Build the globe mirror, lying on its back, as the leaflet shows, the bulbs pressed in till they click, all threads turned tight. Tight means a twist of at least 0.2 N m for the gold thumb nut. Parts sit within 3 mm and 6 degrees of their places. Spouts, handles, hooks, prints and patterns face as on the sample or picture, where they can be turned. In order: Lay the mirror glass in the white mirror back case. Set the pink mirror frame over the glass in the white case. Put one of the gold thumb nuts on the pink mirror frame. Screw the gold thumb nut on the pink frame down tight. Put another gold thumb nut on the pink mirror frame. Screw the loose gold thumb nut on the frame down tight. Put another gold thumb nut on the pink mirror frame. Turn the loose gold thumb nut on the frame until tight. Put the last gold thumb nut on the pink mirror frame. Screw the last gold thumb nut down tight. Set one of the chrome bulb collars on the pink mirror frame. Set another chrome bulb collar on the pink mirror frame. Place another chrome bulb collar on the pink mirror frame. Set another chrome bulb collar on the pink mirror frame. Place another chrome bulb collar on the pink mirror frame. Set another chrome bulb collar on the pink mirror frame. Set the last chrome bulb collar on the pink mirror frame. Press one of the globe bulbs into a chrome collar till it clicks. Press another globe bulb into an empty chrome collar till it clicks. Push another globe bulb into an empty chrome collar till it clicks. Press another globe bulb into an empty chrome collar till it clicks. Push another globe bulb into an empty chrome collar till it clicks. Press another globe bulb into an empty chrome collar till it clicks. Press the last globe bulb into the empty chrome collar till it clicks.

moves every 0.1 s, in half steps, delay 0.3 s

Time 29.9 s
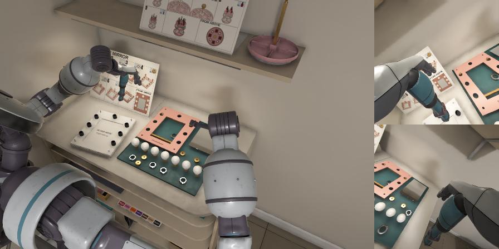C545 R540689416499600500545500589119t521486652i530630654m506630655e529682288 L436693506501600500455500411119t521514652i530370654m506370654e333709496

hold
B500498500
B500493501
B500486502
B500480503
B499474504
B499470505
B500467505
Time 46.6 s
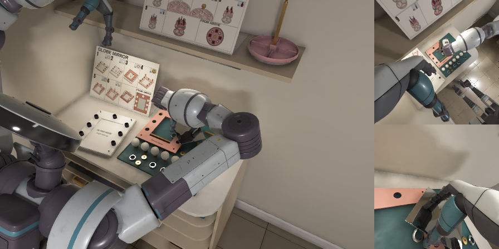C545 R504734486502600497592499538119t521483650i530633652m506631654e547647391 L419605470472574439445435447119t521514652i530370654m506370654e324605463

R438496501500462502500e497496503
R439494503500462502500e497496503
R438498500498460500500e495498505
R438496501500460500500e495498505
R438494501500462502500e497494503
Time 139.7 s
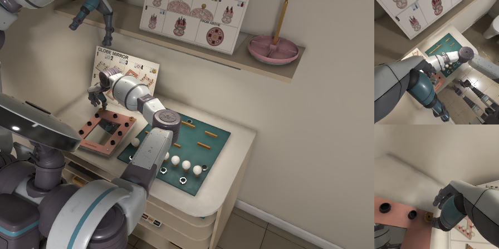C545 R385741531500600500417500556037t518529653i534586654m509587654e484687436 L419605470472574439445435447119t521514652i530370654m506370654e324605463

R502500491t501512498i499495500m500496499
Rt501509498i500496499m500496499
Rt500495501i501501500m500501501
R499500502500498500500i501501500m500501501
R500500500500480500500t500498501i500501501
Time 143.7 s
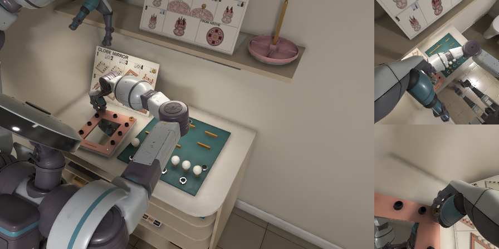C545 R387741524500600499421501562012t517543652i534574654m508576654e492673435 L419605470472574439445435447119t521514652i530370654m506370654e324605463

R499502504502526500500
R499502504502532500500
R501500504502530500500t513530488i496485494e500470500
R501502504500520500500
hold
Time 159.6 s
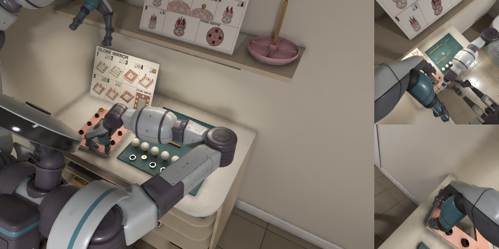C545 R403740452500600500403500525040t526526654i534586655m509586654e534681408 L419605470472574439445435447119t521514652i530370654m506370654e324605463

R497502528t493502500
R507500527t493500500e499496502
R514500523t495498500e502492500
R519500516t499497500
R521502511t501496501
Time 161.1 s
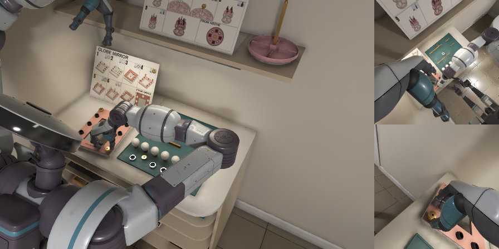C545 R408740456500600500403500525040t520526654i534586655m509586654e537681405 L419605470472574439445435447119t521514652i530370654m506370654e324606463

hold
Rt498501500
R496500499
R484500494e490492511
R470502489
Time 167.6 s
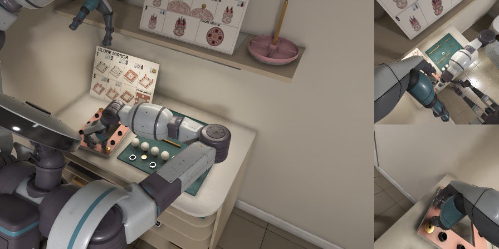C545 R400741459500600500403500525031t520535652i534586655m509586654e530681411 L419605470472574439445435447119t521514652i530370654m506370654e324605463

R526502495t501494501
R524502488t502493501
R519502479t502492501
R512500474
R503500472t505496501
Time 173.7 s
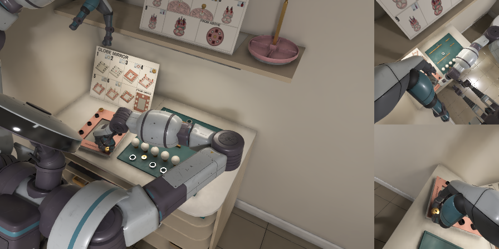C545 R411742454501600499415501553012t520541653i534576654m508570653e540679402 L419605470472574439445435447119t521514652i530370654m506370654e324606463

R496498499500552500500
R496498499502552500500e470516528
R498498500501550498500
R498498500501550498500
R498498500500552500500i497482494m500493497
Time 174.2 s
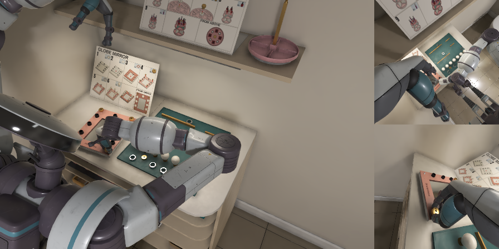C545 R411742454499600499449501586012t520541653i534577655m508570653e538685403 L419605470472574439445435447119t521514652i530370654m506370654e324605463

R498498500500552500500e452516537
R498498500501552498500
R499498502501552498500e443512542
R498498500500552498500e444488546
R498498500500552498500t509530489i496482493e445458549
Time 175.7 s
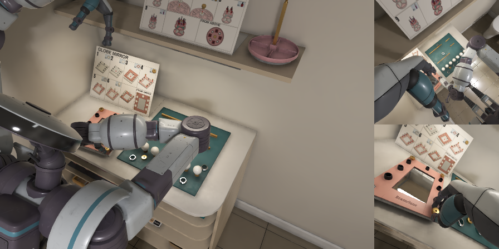C545 R410742453498600500547500588012t523542653i534577655m508572653e513683424 L420605470472574439445435447119t521514652i530370654m506370654e324605463

R502498500499524496500e469464523
R500498500499532496500e461456526
R500498500500532498500e464462522
R500498500500520500500e476478512
R502498500
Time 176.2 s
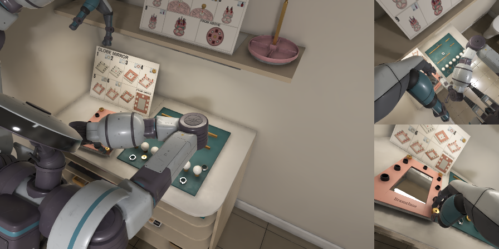C545 R410742453500600500554500584012t522542653i534576655m508573654e510679426 L419605470472574439445435447119t521514652i530370654m506370654e324605463

hold
R502498500500502500500
hold
R500498500500504500500
R500498500500510500500e491480506
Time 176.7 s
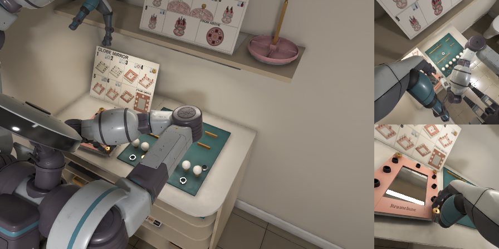C545 R410742453500600500565500576013t521542653i534576654m508574654e505674429 L419605470472574439445435447119t521514652i530370654m506370654e324605463

R500498500500516500500e482458511
R500498500498518500500m500487494e476454510
R500498500498520500500e480454509
R500498500500514500500
hold
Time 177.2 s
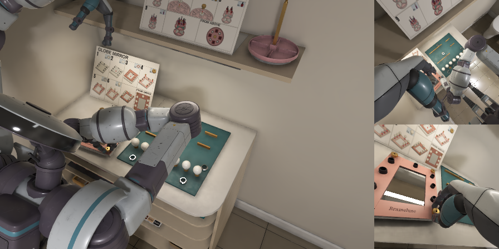C545 R410742453500600500571500571013t520542653i534576654m508574654e503670430 L419605470472574439445435447119t521514652i530370654m506370654e324606463

hold
R500500500500516500500e483478506
R500500500500526500500e471464509
R500498500500520500500
hold
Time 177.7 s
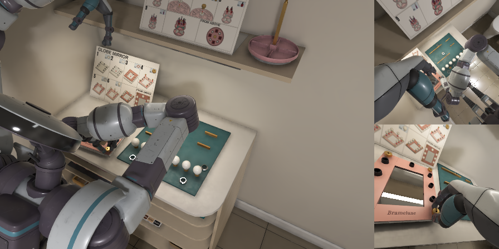C545 R410742453500600500576500565013t520542653i534575654m509574654e500664432 L419605470472574439445435447119t521514652i530370654m506370654e324606463

hold
Rt512529489
Rt509522492i497487495m499489495e498494500
Rt503508498i499496499m500496499e498486500
R500500500t500499500i500501500m500501500e492474500
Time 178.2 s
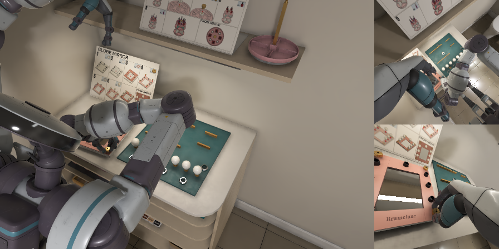C545 R410742453500600500583500556013t519541653i534575654m509575654e497660433 L419605470472574439445435447119t521514652i530370654m506370654e324605463

Re490472501
Re490470501
R500498498
R500488500t501499500i500501500m500502500
R500484500t501495500i499506500m500506500e500482498
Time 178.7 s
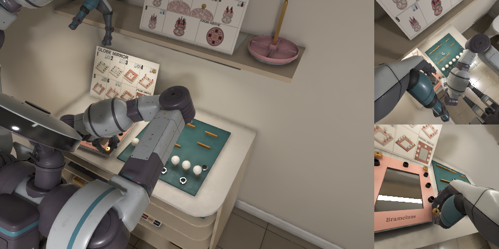C545 R410742453500600500583500556017t518539653i535577655m509576655e495655433 L419605470472574439445435447119t521514652i530370654m506370654e324605463

R500480500500498500500t503490500i499510500m500511500e495462495
R501476498500486500500m500508500e497442488
R504474493498474500500t502495500i500503500m500504500e518444481
R513474486500466500500e533458475
R520480480500464500500e544470472
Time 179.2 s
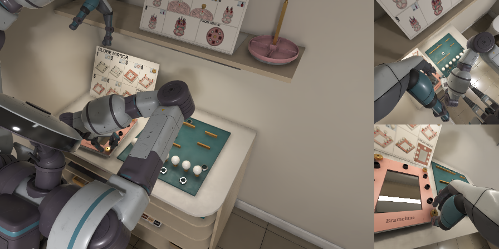C545 R410738453500600500582500557032t520532653i534585655m509585655e494648432 L419605470472574439445435447119t521514652i530370654m506370654e324605463

R525488477500464500500
R527492478500462500500t500501500e566500467
R530496480498462500500e573510463
R530498482498464500500e570504459
R531498484500464502500e570496453
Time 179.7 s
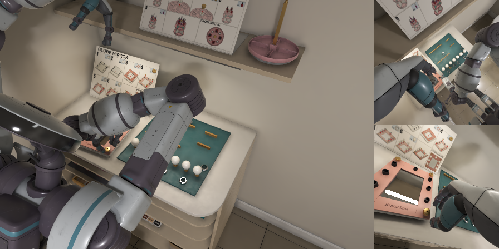C545 R415733449501600500560499580037t521529653i534586655m509587655e503638426 L419605470472574439445435447119t521514652i530370654m506370654e324606463

R531498486500464502500e569492447
R534498487500464500500
R534500487500462500500
R534500489499462502500
R535502491499464502500e567500431
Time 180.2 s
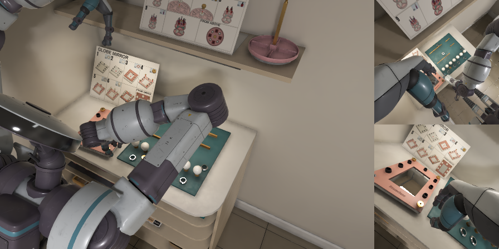C545 R422732445500600500532500595036t521530653i534586655m509587655e521638414 L419605470472574439445435447119t521514652i530370654m506370654e324606463

R535502493500464500500
R534500495500464500500
R534502495498464500500
R534502497499464502500e551498427
R535504499500462502500e544494429
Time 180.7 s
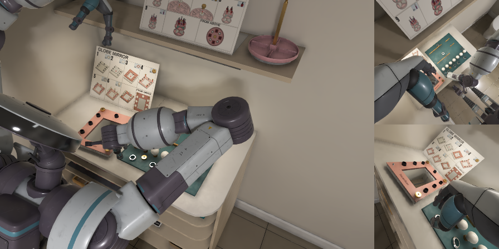C545 R432732442501600500494500600036t521530653i534586655m509587655e539637397 L419605470472574439445435447119t521514652i530370654m506370654e324605463

R535502501500462502500
R536502503498464500500
R536504503498464500500
R534506504498464500500e520494456
R535506507500464500500e522508459
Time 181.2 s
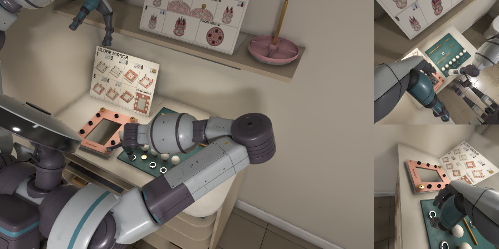C545 R442733441500600500459500591036t521530653i534586655m509587655e552637378 L419605470472574439445435447119t521514652i530370654m506370654e324606463

R534506510500462500500e524526465
R532506510498462500500e524536471
R530508513498464500500e514530484
R526510514500462500500e510518491
R519512511500462500500
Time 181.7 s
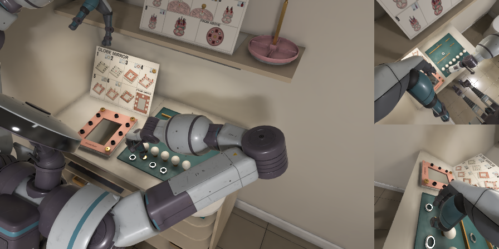C545 R451734443501600500431500572036t521530653i534586655m509587655e558638366 L419605470472574439445435447119t521514652i530370654m506370654e324605463

R513512509500464500500
R508510506500468500500
R505510503500474500500
R502506500500486500500
hold
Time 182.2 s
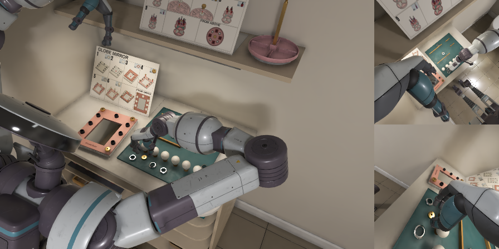C545 R456737446500600500411500545036t521530653i534586655m509587655e561646365 L419605470472574439445435447119t521514652i530370654m506370654e324605463

hold
hold
R496508501i500498500m500498500
R494516501i499500500m500499500e491496515
R494522501498500499500t500503500i500498500m500498499e494502516
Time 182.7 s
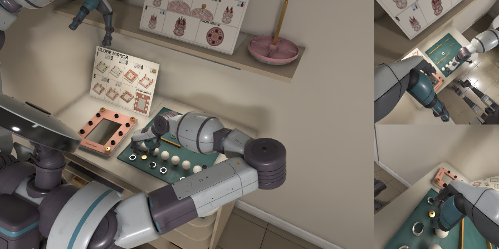C545 R457738446500600500407500537036t521530653i534586655m509587655e561650366 L419605470472574439445435447119t521514652i530370654m506370654e324605463

R494524501t500500501m500498500e497510513
R496522501500500500500t500499500i501500500m500499500e498510509
R500518500t500503500i500498500m500498500e499506504
R502512500t500502500i500499500e502504500
R500506500t500505500i500495500m500495500
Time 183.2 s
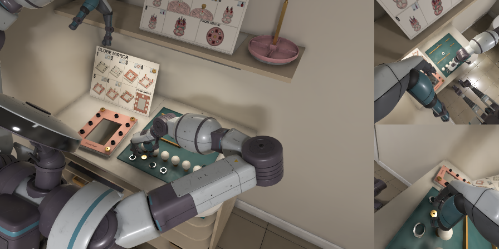C545 R455743446501600499407501537033t521531653i534584655m509584654e560651369 L419605470472574439445435447119t521514652i530370654m506370654e324605463

R500504498t500504500
R503502495i500499500m500499500
R508500490t500506499i499497499m500498499
R511500485t500498500i500502500m500503500
R511500485t500496500i500503500
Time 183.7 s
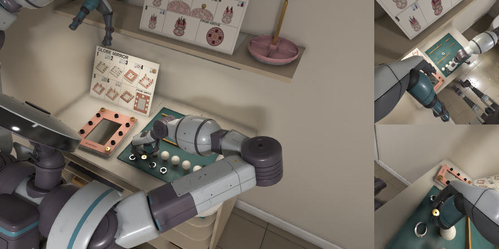C545 R456745446500600500407501537024t522536653i534580655m509580654e560652369 L419605470472574439445435447119t521514652i530370654m506370654e324605463

R507500488m500504501
R505500495m500502500
hold
hold
Rm500499500
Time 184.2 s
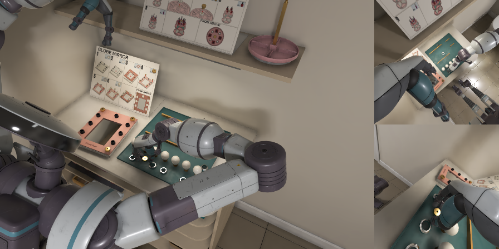C545 R458745443500600500407500537028t521534653i534582654m509583655e562652365 L419605470472574439445435447119t521514652i530370654m506370654e324605463

hold
R498500500
R495502505
R492504510t500501500i500499500m500498500
Rt500504500i500496500m500495500
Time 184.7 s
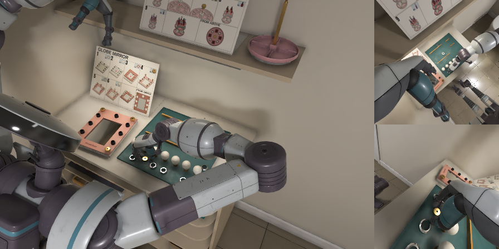C545 R458745443500600500407501537029t521533653i534582654m509583655e562652365 L419605470472574439445435447119t521514652i530370654m506370654e324605463

R499504502t500508500i500492500m500495500
Rt500504500i500496500m500495500
Rt500498500i500495500m500495500
Rt500501500i500499500m500499500
Rt501507498i499497499m500499499
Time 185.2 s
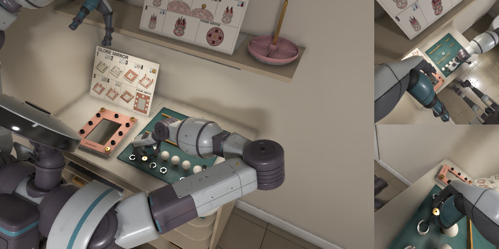C545 R457746444501600500407501537020t521538653i534578655m509578655e561653367 L419605470472574439445435447119t521514652i530370654m506370654e324605463

Rt501513497i499496498m500498498
Rt501513497i499495498m499496498
Rt501511497i499494498
R500492500t501506499i499495499m500497499
R498482500e496486501
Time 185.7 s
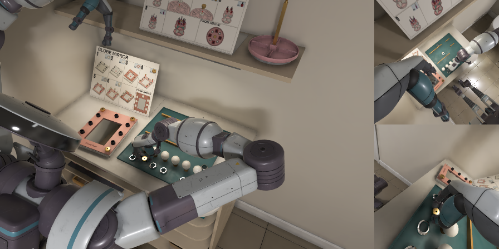C545 R457746444500600500407501537017t521539653i534577654m509576654e561653367 L419605470472574439445435447119t521514652i530370654m506370654e324605463

R492470502e496480501
R483462504t501507498e492476508
R460464512e481472532
R437470520e467474558
R416478528e454470578
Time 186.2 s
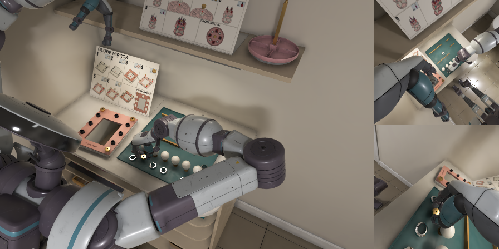C545 R456742444500600500407500537018t521539653i534577655m509576654e561650367 L419605470472574439445435447119t521514652i530370654m506370654e324605463

R407486530e444468587
R402490529500498500500e438470588
R402490529t501509498e435476585
R404492529t501510497i499494498e428478583
R404492529t501511497m500496498e425476577
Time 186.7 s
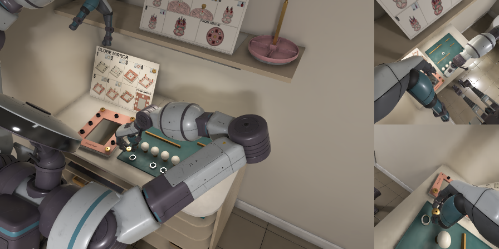C545 R436735451501600499407501537017t521539653i534577655m509576654e551642383 L419605470472574439445435447119t521514652i530370654m506370654e324606463

R402494529e422480574
R403496531e419486570
R403496531m499496499e419484564
R403496531e418490560
R402496529e416494557
